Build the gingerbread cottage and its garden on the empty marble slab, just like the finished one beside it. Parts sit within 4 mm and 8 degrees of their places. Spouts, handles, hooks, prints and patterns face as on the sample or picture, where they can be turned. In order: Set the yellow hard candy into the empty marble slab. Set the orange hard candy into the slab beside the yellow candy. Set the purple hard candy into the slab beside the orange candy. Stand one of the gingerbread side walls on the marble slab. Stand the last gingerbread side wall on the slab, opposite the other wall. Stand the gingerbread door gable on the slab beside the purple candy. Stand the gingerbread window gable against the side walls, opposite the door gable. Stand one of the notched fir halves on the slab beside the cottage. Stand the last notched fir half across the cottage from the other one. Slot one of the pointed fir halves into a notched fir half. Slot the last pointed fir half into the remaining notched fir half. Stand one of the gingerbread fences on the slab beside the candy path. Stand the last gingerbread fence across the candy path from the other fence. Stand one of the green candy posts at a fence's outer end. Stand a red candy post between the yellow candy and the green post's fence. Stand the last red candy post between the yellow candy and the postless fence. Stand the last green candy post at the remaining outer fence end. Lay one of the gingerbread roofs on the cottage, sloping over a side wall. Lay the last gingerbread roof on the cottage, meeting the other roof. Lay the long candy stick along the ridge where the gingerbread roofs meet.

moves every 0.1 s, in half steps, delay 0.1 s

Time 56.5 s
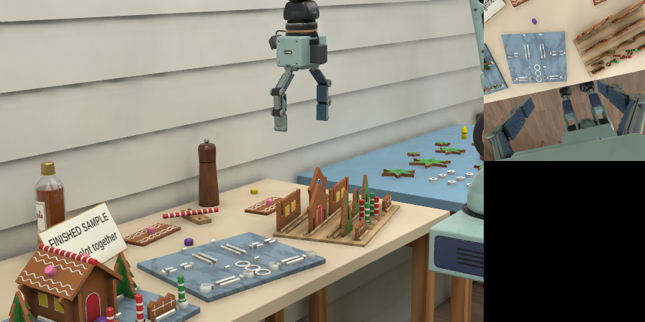C513 R528564627500600500564500577138e601471583

hold
R500496500
R500484500e500484500
R500468500e500466500
R500454500e500456500
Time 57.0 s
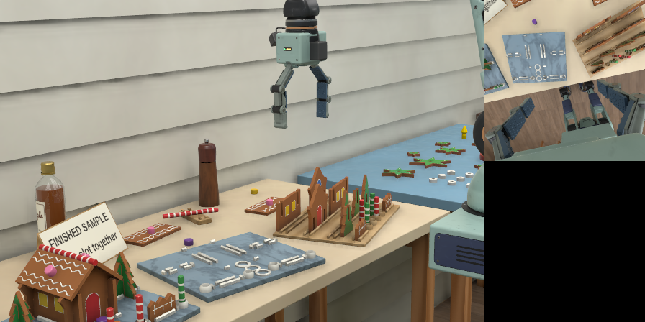C513 R528561627500600500564500577138e601470583

R500448500e503456499
R500450500e503458499
R500458500e500460500
R500462500e500460500
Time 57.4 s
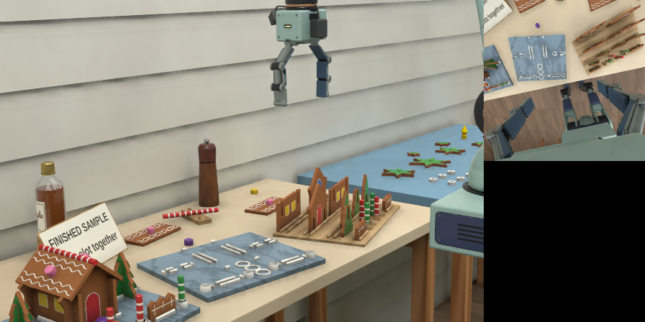C513 R528551627500600500564500577138e601461583

R500462500e500460500
R500462500e500460500
R500462500e500460500
R500466500e497460501
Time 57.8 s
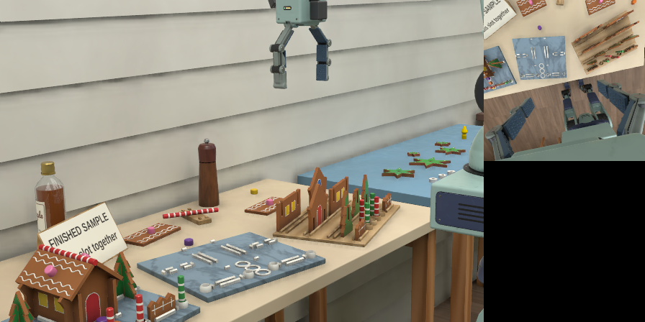C513 R528542627500600500564500577138e601452583

R500476500e497462501
hold
R500498500
hold
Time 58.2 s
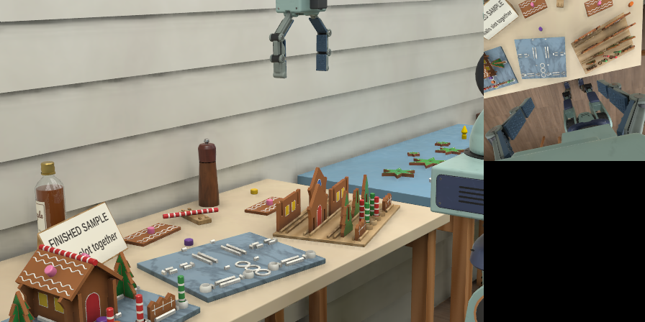C513 R528538627500600500564500577138e601445583

hold
hold
B501499500
B505496500
B513489500
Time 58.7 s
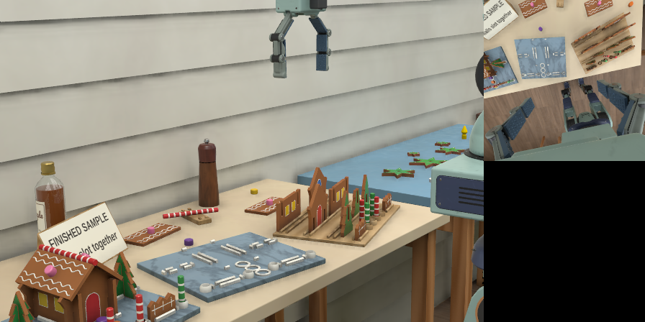C513 R528538627500600500564500577138e601445583

B523482500
B531475500
B536471500
B540468500
